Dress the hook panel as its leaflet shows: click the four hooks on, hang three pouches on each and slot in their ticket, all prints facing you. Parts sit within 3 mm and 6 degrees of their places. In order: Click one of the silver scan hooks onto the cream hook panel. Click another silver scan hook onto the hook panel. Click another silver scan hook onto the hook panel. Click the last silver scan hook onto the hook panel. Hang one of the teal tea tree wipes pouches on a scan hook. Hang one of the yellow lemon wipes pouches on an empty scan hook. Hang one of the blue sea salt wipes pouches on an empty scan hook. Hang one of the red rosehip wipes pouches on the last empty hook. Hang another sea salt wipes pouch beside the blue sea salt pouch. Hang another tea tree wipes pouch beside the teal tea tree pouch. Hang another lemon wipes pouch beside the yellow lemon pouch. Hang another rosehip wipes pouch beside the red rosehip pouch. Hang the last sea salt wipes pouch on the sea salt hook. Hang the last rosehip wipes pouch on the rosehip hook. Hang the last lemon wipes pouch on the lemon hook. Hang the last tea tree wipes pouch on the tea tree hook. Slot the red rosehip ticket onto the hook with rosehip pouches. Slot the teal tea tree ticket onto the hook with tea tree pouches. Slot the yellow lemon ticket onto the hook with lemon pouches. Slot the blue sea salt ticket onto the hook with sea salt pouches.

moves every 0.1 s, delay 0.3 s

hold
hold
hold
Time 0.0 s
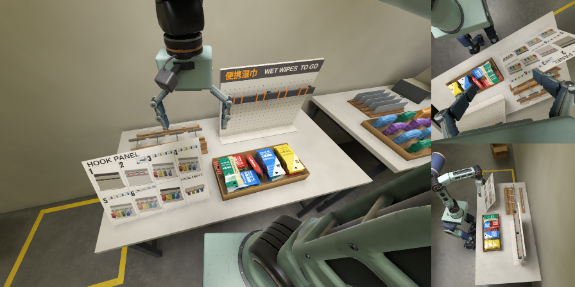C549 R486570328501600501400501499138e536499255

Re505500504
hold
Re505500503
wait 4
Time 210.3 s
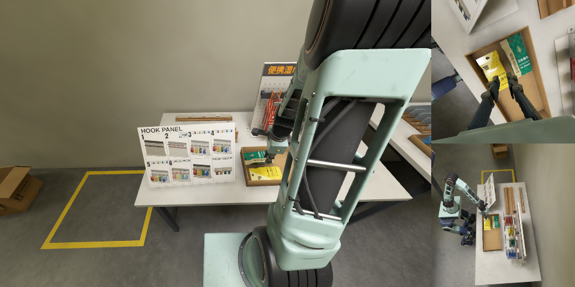C549 R559646354510599512506488599022e531507296

hold
hold
R500500500499500500500
hold
hold
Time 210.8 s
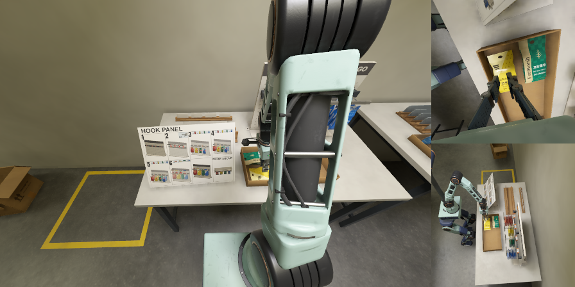C549 R556652350517598502493499600022e525511302

hold
R511507502
R522514503
R528520504
R527523504
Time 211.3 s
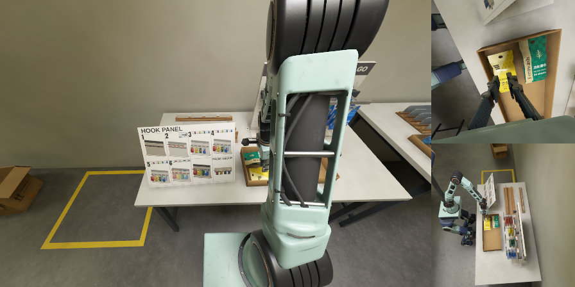C549 R556652350517598501493500600022e525511303

R517522502
R508518501
R511509502501500500500
R520503504
R525502506
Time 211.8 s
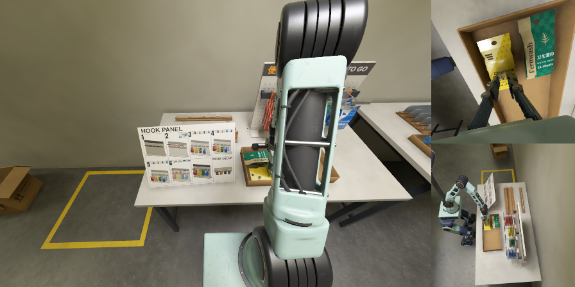C549 R568663351517599500493501600022e532518313

R527501507
R527500506
R527500506
R527500507
R527500507
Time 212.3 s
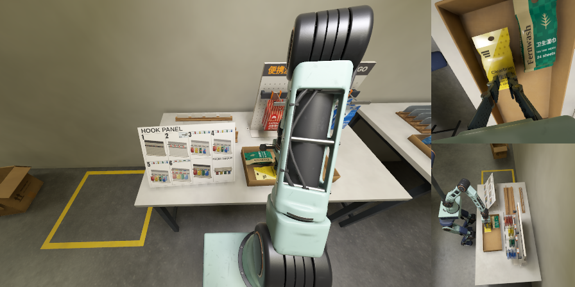C549 R579665354517599501493500600022e540521317

R527500507
R526501506
R524501505
R519499505
R510493503
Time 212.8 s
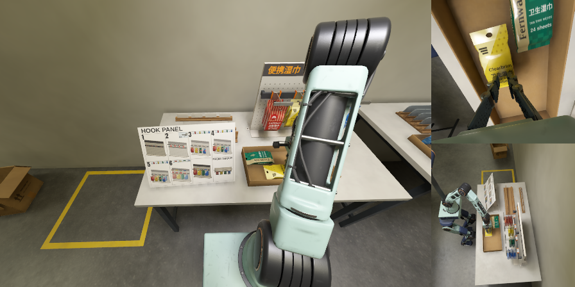C549 R592665357517599501493500600022e549524318

R500486501500500498540
R489484499501500495540
R478488498501500492540
R472490498501501490540
R470491498500501489540
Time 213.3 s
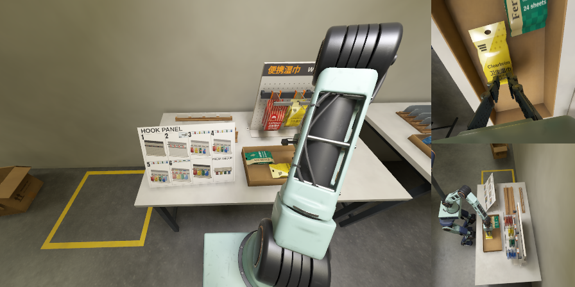C549 R601662359518598501493500600022e552524318

R474493497500500490537
R482495498500500493500
R492497499
hold
hold
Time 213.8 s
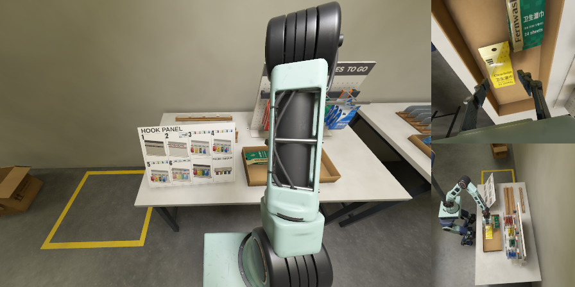C549 R588656358534594503493500600084e528520317

hold
R499500500500500499500
hold
hold
hold
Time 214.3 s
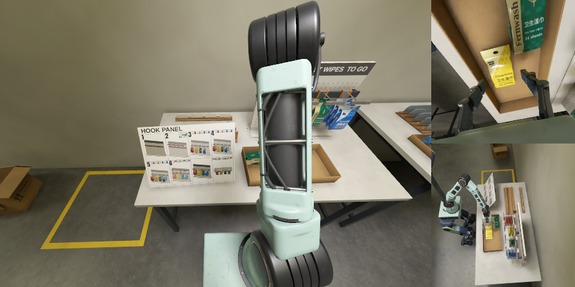C549 R585656358537593502493500600092e524520317

R495511499500502497497
R492521497500503495500
R497526498500502495500
R506527499
R510524500500500499500
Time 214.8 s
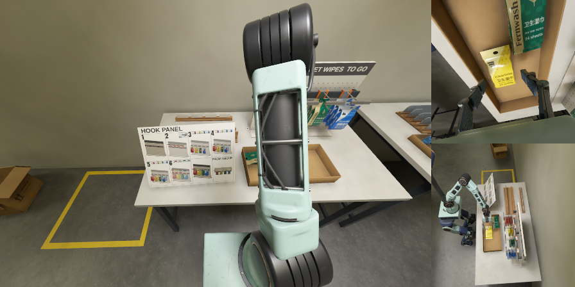C549 R585656358538592503494500600092e520522318

R509518500
R504509500
R501503500
R500500500
R500500500500500500477
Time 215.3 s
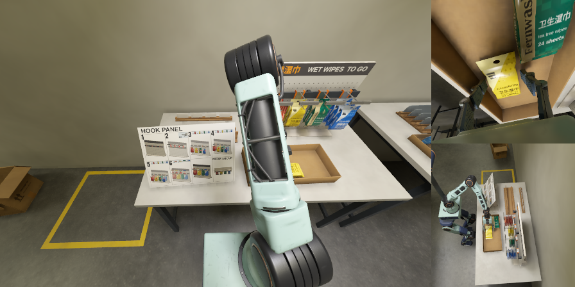C549 R586670357543590501496501600089e517533328

hold
hold
hold
hold
hold
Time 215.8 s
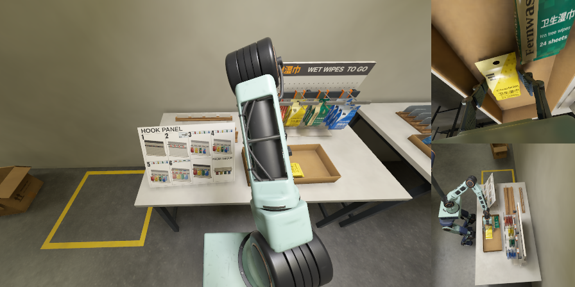C549 R587671357543590501496500600082e517534329

hold
hold
R500489500
R500475500
R500462500
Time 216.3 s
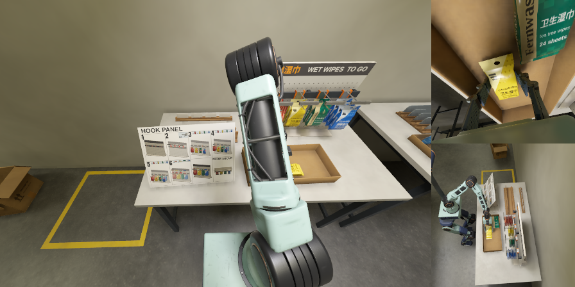C549 R587671357543590501496500600067e517534329

R501456501502501501500
R510454506512505501500
R518458511522510502500
R521465514527514505500
R521471514528516507500
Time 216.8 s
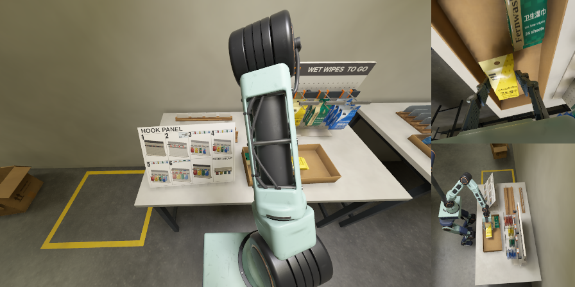C549 R587654358543590504498496600067e518523319

R518477513526515508500
R513482511521513509500
R512484510519512509500
R509487509516510509500
R508489508515510509500
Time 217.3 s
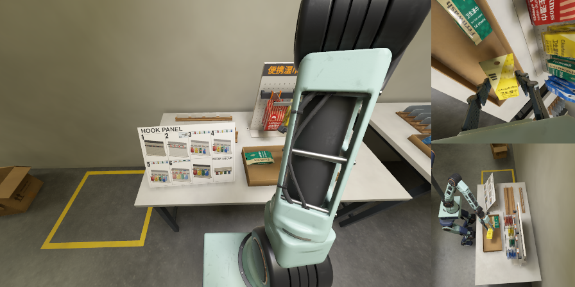C549 R597637365538585537526452583067e532509300

R507490508514509509500e527498482
R506491508513508510500e527500483
R506492508513508512500e529502482
R506493509513509513500e530504482
R505493510513509514500e530506482
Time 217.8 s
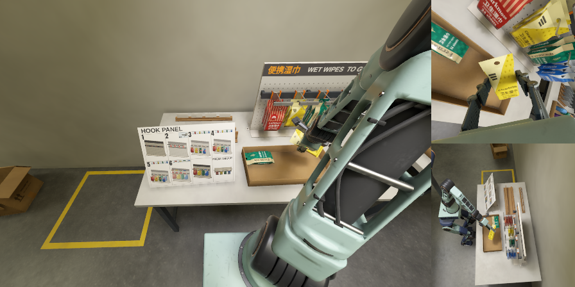C549 R602631369533578553548438562067e550506288

R505492512514510517500e536509479
R505493513514510520500
R505494515515511523500
R504494518516511527500
R503495521515509529500
